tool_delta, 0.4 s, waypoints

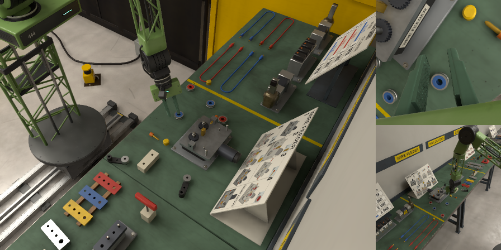R -43 947 830, 27 90 -34, -94 18 -28, 26. Base. Camera 1040, 1 77 63, 100 -1 0

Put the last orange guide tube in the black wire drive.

R487576502507492449500
